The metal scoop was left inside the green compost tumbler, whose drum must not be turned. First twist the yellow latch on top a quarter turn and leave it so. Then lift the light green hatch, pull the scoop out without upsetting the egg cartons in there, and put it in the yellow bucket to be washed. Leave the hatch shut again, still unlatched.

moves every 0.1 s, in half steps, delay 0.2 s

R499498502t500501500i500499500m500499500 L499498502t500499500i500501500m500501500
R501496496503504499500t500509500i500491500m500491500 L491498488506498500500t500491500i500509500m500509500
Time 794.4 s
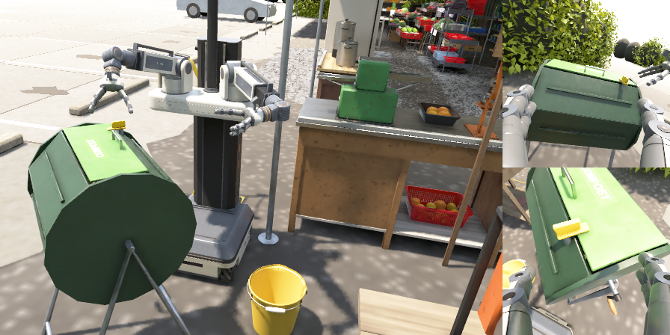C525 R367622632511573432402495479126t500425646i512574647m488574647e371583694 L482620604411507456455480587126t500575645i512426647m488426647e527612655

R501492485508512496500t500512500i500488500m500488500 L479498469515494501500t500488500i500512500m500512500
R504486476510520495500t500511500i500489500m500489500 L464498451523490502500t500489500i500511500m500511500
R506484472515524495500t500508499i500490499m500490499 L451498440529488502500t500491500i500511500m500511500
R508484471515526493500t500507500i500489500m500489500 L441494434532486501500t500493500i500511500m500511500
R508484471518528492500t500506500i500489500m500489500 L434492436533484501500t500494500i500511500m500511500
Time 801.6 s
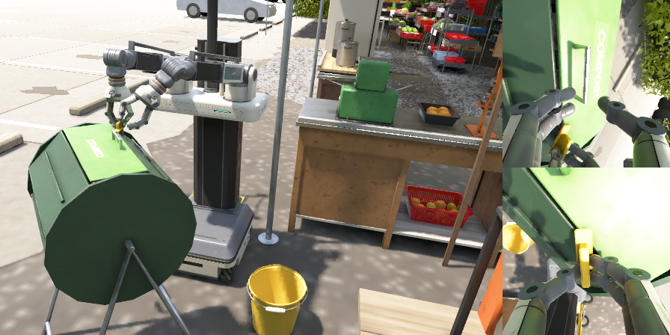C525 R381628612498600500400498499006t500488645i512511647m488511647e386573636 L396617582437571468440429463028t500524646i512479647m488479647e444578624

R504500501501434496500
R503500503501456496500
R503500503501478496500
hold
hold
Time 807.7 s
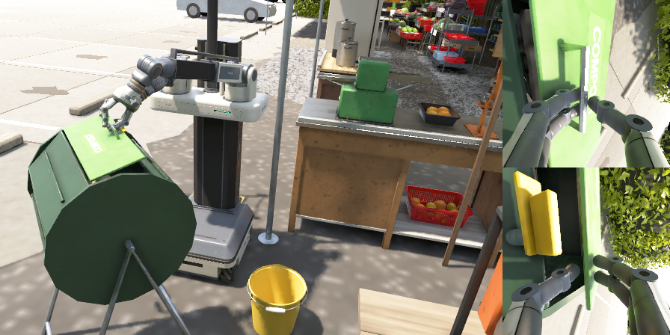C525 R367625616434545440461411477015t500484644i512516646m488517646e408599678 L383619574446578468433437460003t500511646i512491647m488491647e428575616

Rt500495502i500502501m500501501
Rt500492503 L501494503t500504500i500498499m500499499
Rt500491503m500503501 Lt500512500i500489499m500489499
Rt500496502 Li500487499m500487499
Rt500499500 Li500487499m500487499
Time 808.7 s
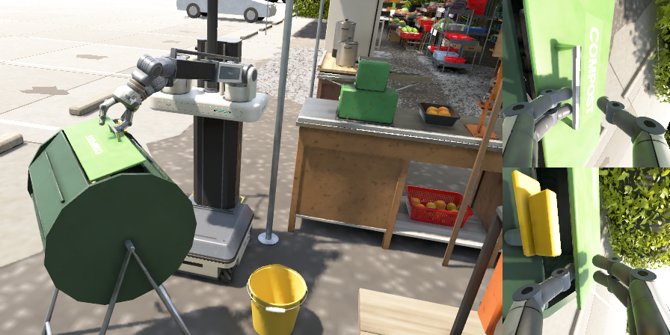C525 R367625616434545440461411476017t500482646i512516647m488516647e408599678 L383618574446578468433437460031t500522646i512475645m488475645e428574616

R496482501500496494500 L555456530
R490468499503492486500 L573450533499498497500
R482454496504486478500t500503499 L590456528499496491500
R476446491503484473500 L601464521498494487500
R471440487504482470500t500504499 L610474512497492484500
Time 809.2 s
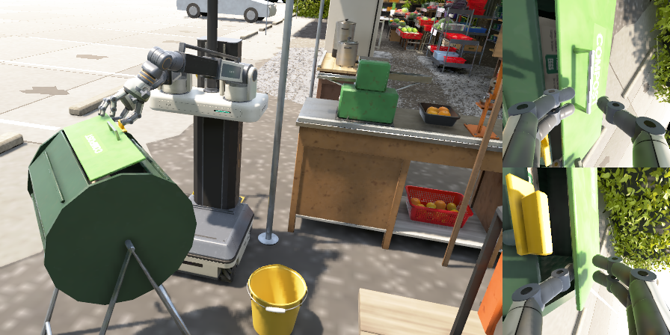C525 R366622616437548439458413475017t500482646i512516647m488515647e405595678 L394611578447578467433437460028t500523646i512478646m488478646e436568621

R466440483503482467500 L612482508495490483500
R462444480503484467500 L612484506495490483500
R457448478501484467500 L612486506495490483500
R454452475501484467500t500503499 L612486508498490482500
R449456476499486466500 L611486510498490482500
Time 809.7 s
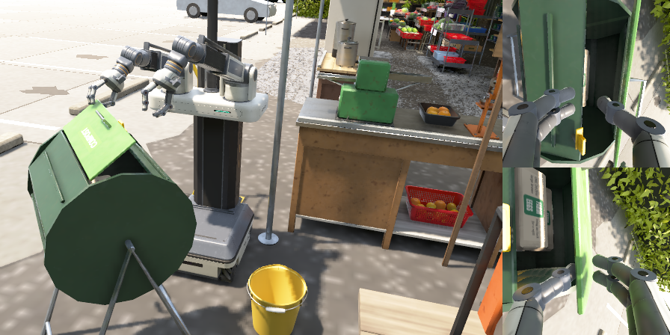C525 R359609612462564434441428464015t500483645i512516647m488515647e388577676 L421605581459583461429445457027t500523646i512478646m488478646e454561628

R448462473499488466500 L612486512497490484500
R446466472499488466500t500502500 L614486515497490484500
R444472472498488465500 L613486517497490484500
R442478471498490463500 L610488518497490484500
R441484468498490463500t500501500 L608490519497492484500
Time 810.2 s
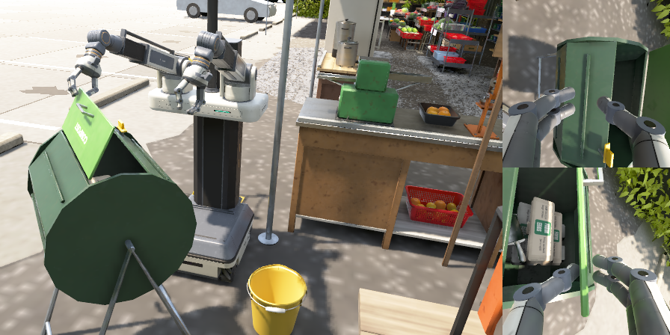C525 R346599605493572431426450455014t500485645i512516647m488515647e358563667 L454602584477587456425455451027t500523646i512478646m488478646e474557635

R441490468498492465500 L607490521497492484500
R444494472497494467500 L601492521496492486500
R449498476496496469500t500500499 L591494520498492489500
R457502478497496473500t500499500 L581494518498494489500
R462504480498496476500 L569494516497494490500
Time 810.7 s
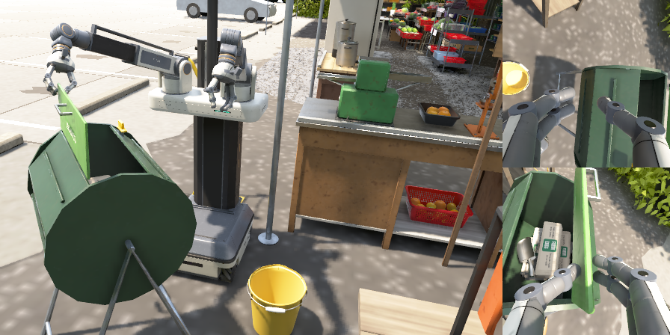C525 R334596597518569430418471450014t500485645i512516647m488515647e336562660 L479600588490587452424462448027t500523646i512478646m488478646e487556640

R471504485499498480500 L542494513
R478502490498500487500
R489500496498500493500
hold
hold
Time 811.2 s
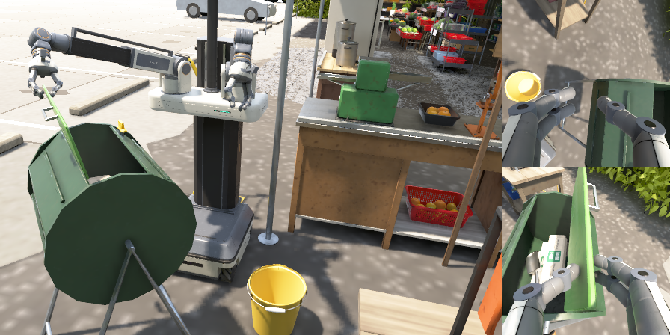C525 R325597592533563430415487449015t500484645i512516647m488515647e320565654 L493599590496587451424466445027t500523646i512478646m488478646e495556644

hold
hold
Rt500496500i500504500m500504500
Rt500487500i500512500m500512500
Rt500483500i500517500m500517500
Rt500486500
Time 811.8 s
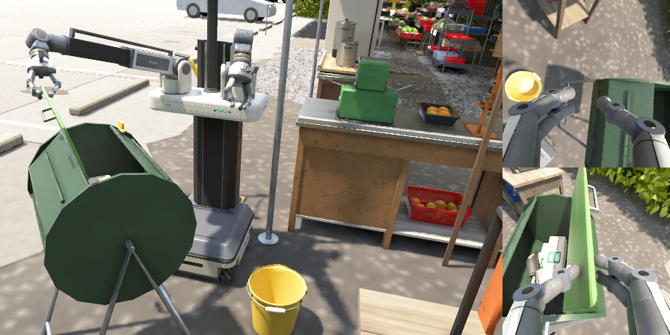C525 R325597592534562429415487449018t500482645i512517647m488517647e319566654 L493599590497587451424466445027t500523646i512478646m488478646e494556644

hold
hold
R499494502
R497484503499500502500
R495472507498500506500
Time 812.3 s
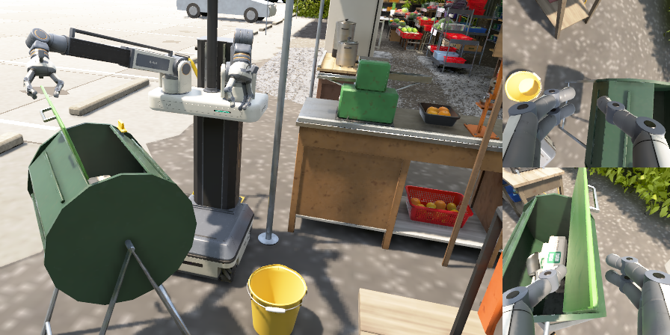C525 R325597592534562429415487449050t500466646i512533647m488533647e319566654 L493599590497587451424466445027t500523646i512478646m488478646e494556644

R505458510499500508500
R521450514502500511500
R555464513511500510500
R585482511521502507500
R602496511526502505500
